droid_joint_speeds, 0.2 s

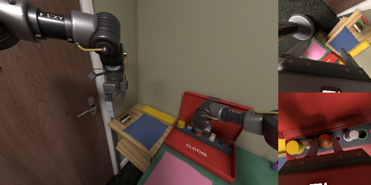R joints 94 18 -114 67 -62 -22 -14, 739 -265 66, 52 -25 -82, -44 -90 0, 41. L joints 144 20 -123 102 -69 47 75, 484 191 363, 0 0 -100, 100 0 0, 110. Torso joints 687. Base. Camera 140 20 613, 87 20 -45, 22 -98 0

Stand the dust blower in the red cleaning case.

[-0.05, -0.02, -0.01, -0.03, 0.04, -0.02, -0.01, 0.66, 0.00, 0.00, 0.00, 0.00, 0.00, 0.00, 0.00, 0.00, 0.000, 0.000, 0.000, 0.00]
